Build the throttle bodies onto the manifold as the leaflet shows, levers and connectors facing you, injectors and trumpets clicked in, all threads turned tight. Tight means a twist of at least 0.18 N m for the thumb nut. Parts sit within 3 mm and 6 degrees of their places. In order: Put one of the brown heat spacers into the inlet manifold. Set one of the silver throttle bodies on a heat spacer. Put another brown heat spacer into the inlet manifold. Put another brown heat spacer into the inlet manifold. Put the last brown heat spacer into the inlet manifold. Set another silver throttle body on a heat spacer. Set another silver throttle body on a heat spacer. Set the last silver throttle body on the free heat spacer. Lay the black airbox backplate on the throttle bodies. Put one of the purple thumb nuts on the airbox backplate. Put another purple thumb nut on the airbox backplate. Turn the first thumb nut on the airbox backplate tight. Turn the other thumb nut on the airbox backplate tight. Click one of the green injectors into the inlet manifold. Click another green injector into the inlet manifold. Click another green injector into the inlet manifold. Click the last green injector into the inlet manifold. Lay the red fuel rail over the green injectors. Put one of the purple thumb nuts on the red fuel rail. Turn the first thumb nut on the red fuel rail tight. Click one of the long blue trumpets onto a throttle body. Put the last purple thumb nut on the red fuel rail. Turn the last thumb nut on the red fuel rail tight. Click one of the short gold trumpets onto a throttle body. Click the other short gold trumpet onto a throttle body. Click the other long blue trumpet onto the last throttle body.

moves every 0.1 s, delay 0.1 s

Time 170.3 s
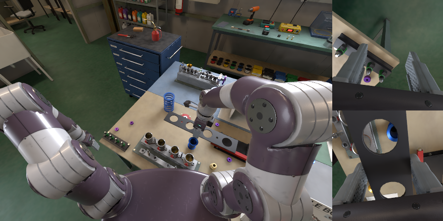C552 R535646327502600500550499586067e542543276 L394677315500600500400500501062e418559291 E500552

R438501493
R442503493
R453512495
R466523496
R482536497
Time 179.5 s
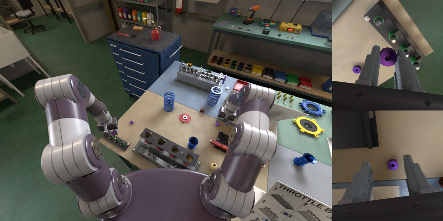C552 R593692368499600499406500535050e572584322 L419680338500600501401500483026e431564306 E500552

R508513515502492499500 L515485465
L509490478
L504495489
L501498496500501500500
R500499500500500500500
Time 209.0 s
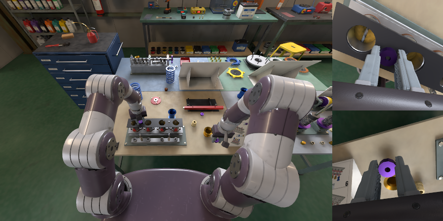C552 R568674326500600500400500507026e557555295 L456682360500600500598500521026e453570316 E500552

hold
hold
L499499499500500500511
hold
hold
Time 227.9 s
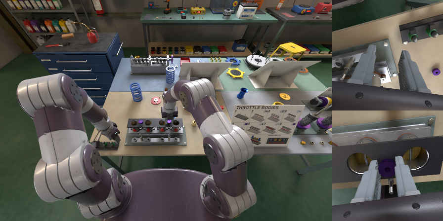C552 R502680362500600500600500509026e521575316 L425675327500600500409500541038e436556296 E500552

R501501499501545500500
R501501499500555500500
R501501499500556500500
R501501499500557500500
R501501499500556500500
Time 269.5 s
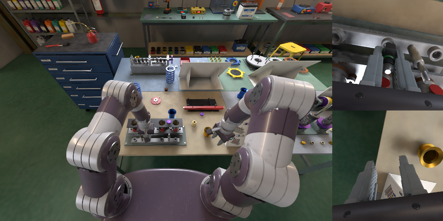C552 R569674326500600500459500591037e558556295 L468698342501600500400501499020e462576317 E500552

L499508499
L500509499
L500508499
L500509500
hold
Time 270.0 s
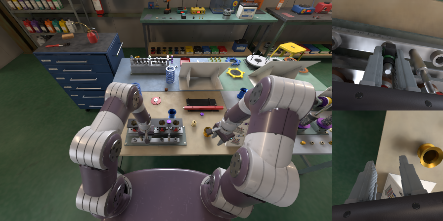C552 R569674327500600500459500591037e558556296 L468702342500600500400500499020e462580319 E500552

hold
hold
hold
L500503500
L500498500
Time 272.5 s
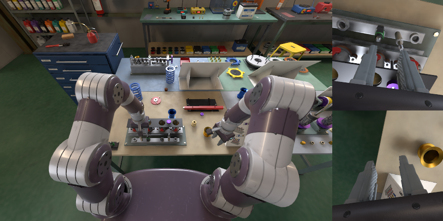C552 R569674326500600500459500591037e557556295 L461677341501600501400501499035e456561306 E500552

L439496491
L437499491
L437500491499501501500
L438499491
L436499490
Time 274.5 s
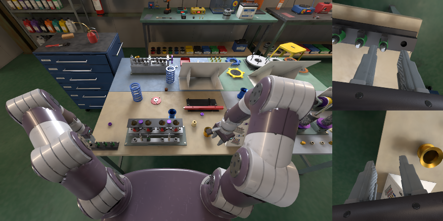C552 R569674326500600500459500591037e558556295 L382688331500600500400500501035e408574302 E500552

L503512506500499500500
L505518507501498501500
L505522506501497501500
L503521504
L502519501
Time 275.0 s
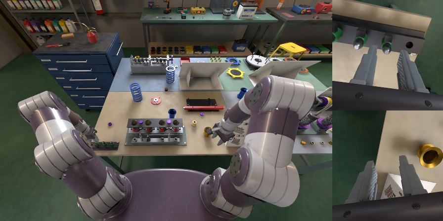C552 R569674326500600500459500591037e558556295 L383697334499600500400499498035e407579306 E500552

L500518500
L500519499
L500518499
L501516499
L501509499
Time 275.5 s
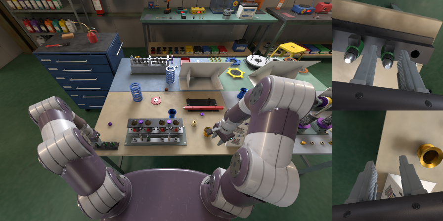C552 R570674326500600500459500591037e558556295 L383707335500600500400500498035e405588309 E500552

hold
hold
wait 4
L501499500
hold
hold
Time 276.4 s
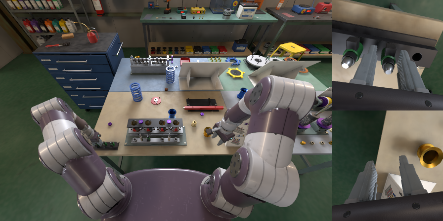C552 R569674326500600500459500591037e558556295 L383709335499600500400499498035e405590310 E500552

hold
L500499499500500500465
hold
hold
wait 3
L501489499
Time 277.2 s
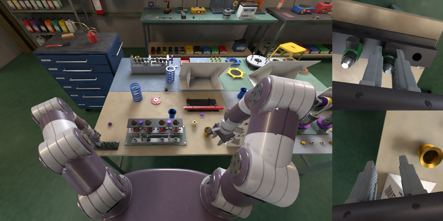C552 R569674326500600500459500591037e558556295 L383709335499600500400499498020e405590310 E500552

L501477499
L501464499
L501454499
L501445499
L502442499
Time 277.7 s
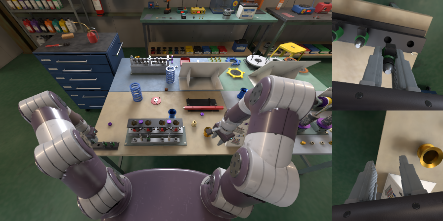C552 R570674326501600500459500591037e558556295 L384693335499600501400499498020e408579306 E500552

L509448500
L518456502
L531470504
L543481506
L552491507
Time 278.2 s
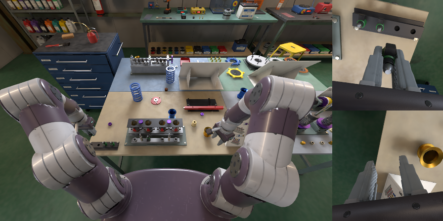C552 R570674327501600500459500591037e558556295 L393671336499600501400499497020e419562299 E500552

L556497507
L559499508
L560499508500501498500
L561499508
L560501507
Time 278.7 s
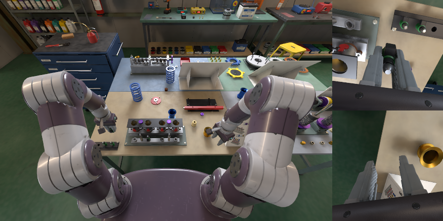C552 R569674326501600500459500591037e558556295 L423669341499600500400499498020e435557300 E500552

L553506506
L543513505
L528525503
L515536501
L507542500
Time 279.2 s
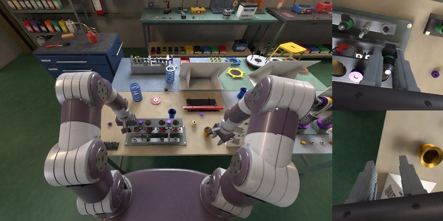C552 R569674326500600500459500591037e558556295 L445680343500600499400500498020e446563308 E500552

L502540500
L500531499
L500519498
L500508499
L500502499
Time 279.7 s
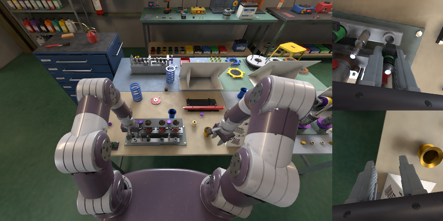C552 R569674326500600500459500591037e558556295 L445693343500600500400500498020e446572315 E500552

hold
hold
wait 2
L499505496
L499511494
L499512495
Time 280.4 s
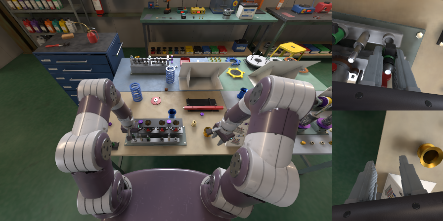C552 R569674326500600500459500591037e558556295 L445696342500600500400500498020e446574316 E500552

L499510497
L499508498
L500508499
L500508500
L500509499
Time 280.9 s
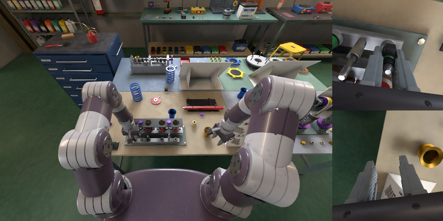C552 R569674326500600500459500591037e558556295 L445701342500600500400500498020e446577318 E500552

L500508499
L500509499
hold
hold
hold
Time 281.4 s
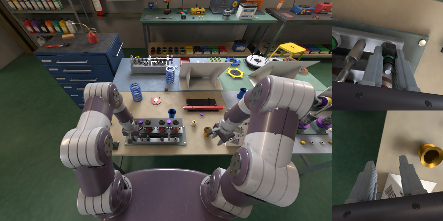C552 R569674327500600500459500591037e557556296 L445702343500600500400500498020e445579320 E500552

hold
L500506499
L500502500
L500499500
L500496500500500500500
hold
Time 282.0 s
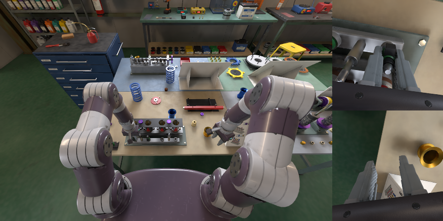C552 R569674326500600500459500591037e558556295 L445702342500600500400500498020e446579319 E500552

hold
L500496500500500500515
hold
hold
hold
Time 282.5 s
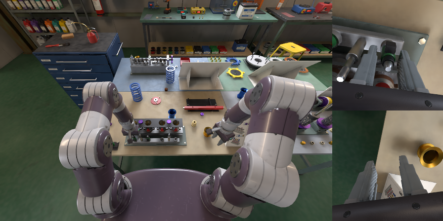C552 R569674326500600500459500591037e558556295 L445701342500600500400500498035e446578318 E500552

hold
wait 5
L500491499
L500479499
L499463499
L498451499
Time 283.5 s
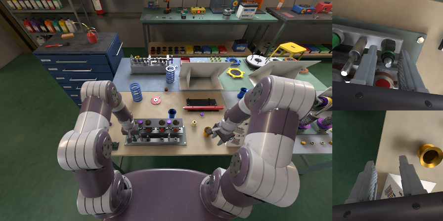C552 R569674326500600500459500591037e558556295 L445696342500600500400500498035e446572314 E500552

L491451497
L482461495
L468475493
L456486491499501500500
L448494489
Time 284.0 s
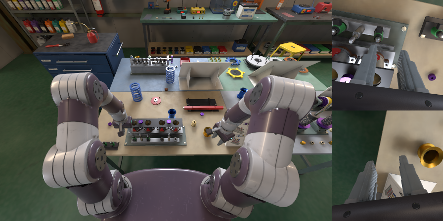C552 R569674327500600500459500591037e558556295 L437677340500600500400500498035e442560304 E500552

L444498487
L442499486500501501500
L442500487
L445503487500501501500
L452508489
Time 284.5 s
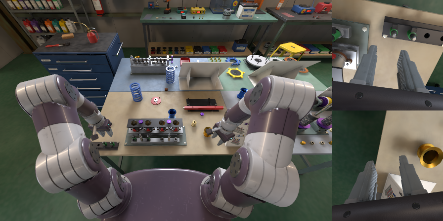C552 R569674326500600500459500591037e558556295 L409675334501600500400501500035e427560300 E500552

L467519493
L483529496
L494528497500501501500
L498521498
L500510499
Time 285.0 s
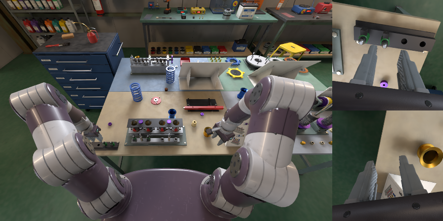C552 R570674326500600500459500591037e558556295 L394686331501600500400501502035e416569302 E500552

hold
L500499499500500501500
hold
hold
L502506503500499500500
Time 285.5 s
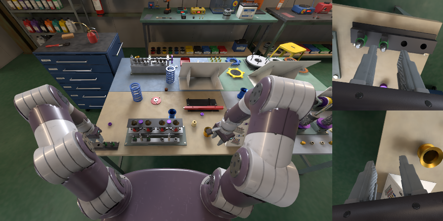C552 R569674326500600500459500591037e558556295 L394689331500600500400500502035e415571304 E500552

L504512506
L504518507500499500500
L504522506501499500500
L503522503
L501519500
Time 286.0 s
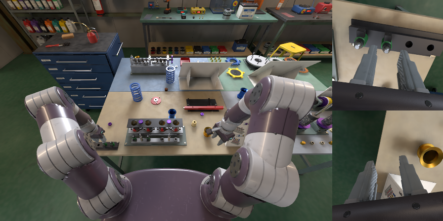C552 R569674326500600500459500591037e558556295 L395696334500600500400500500035e414577308 E500552

L500518499
L501518499
L501518500
L501516499
L500509499
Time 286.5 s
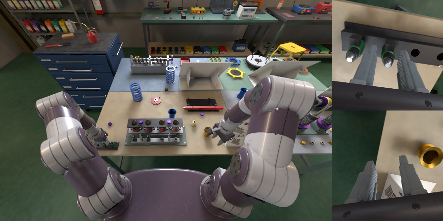C552 R569674326500600500459500591037e558556295 L396707335500600500400500500035e412585311 E500552

L500502499
hold
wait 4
L501499500
hold
hold
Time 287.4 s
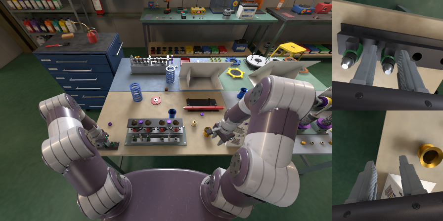C552 R569674326500600500459500591037e558556295 L396709335500600500400500500035e411587312 E500552

hold
L500499499500500500465
hold
hold
hold
hold
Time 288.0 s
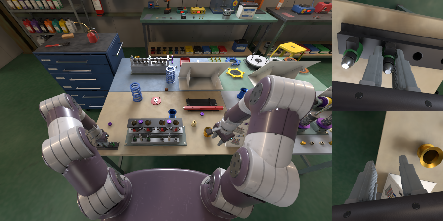C552 R569674326500600500459500591037e558556295 L396709335500600500400500500020e411587312 E500552

hold
R510499494500504500500 L501489499
R521500488500509500500 L501478499
R535500481500516500500 L500463499
R544501477500520500500 L500451499
R538501480500516500500 L501442499
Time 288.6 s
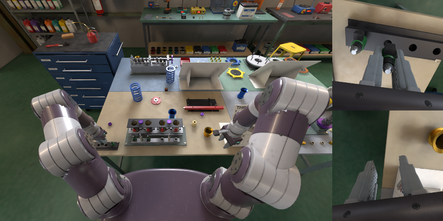C552 R580674321500600500474500597037e563556293 L396698335500600501400500500020e413580309 E500552

R525500486500511500500 L503440499
R512499493 L510448501
R504499497500502499500 L520459502
L534473503499500500500
L546485503
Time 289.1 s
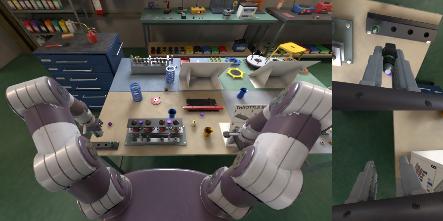C552 R589674316500600500488499599037e569556290 L402672335499600501400499500020e423561299 E500552

L555493504
L560497505
L561499505
L561500505
L562499505
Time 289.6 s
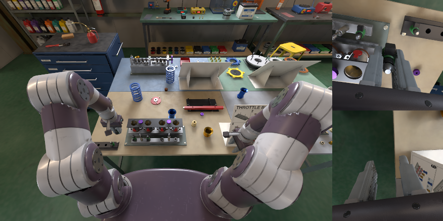C552 R589674316500600500488500599037e569556290 L431670338498600500400498500020e439556299 E500552

L563499504
L563500504
L562500505500499498500
L562500505
L561499505
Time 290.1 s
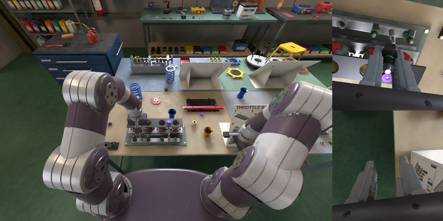C552 R589674316500600500488500599037e568556290 L464670341499600499400499499020e455556300 E500552

L561499505
L562500505501500499500
L562500505
L562500505
L556505504
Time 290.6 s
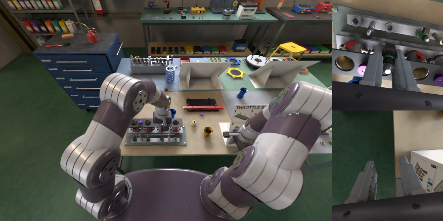C552 R589675316500600500488500599037e568556290 L496670344498600500400498498020e472560302 E500552

L547512503
L532524502
L517535501
L507541500
L502541499
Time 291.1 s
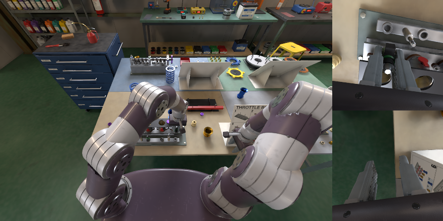C552 R589675316500600500488500599037e568556290 L513682345499600499400499498020e485571307 E500552

L500531499
L499520499
R499499499 L499509499
hold
hold
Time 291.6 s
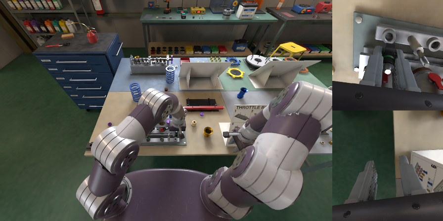C552 R589675316500600500488500599037e568556290 L514694345500600500400500499020e488581311 E500552

hold
hold
R498499500 L498500499
hold
R498499499 L498499500
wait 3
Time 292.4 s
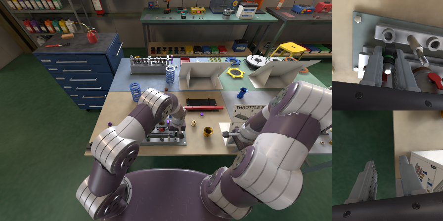C552 R588675316500600500488500599037e568556290 L513694345500600500400500498020e488581311 E500552

L500503494500501499500
L500508490500502499500
L500509490500502499500
L500508493
L500507496500501499500
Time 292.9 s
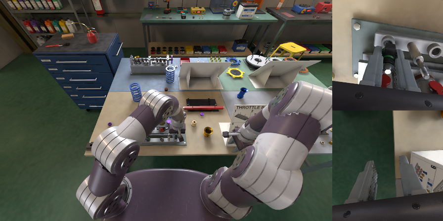C552 R588675316500600500488500599037e568556290 L514697342501600500400501501020e489582311 E500552

L499507498
L499507499
L499508499500500500500
L500508499
L500507499
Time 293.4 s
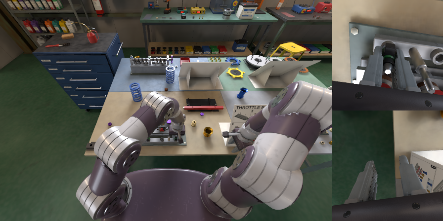C552 R588675316500600500488500599037e568556290 L514702342501600500400501501020e490585312 E500552

L499507499
L499509499
L500509499
L500509499
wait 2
L500506499
L500502499
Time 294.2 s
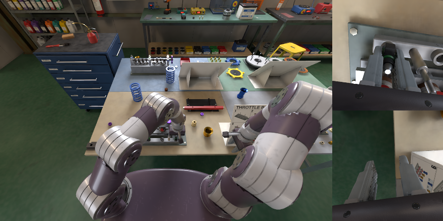C552 R589675317500600500488499599037e569557291 L514702343501600500400501501020e491586313 E500552

L500499499
L500497499
L500496499
hold
hold
L501496499500500500515
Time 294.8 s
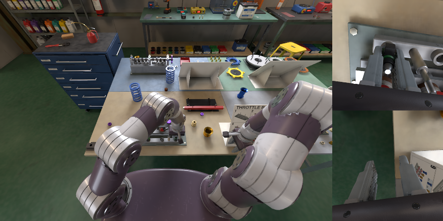C552 R588674316500600500488500599037e568556290 L514702342501600500400501501020e490586312 E500552

hold
hold
L498500499
hold
hold
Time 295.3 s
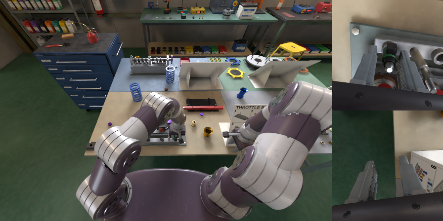C552 R588675316500600500488500599037e568556290 L514701342501600500400501501035e490585312 E500552

hold
hold
L499489499
L499477499
L499461499
